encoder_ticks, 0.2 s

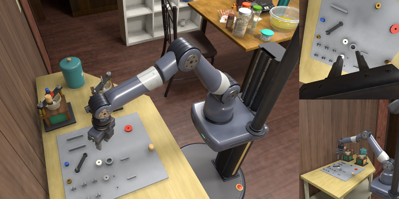R joints -8 48 55 -4 71 57, 652 70 166, 11 -5 -99, -74 -67 -5, 37. Torso joints 590. Base. Camera 645 656 977, -22 -67 -71, -95 33 -1
1957,2596,2675,2006,2852,2695,37,590,0,0,2048

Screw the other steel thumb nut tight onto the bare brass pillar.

1905,2656,2635,2000,2829,2565,37,590,0,0,2048
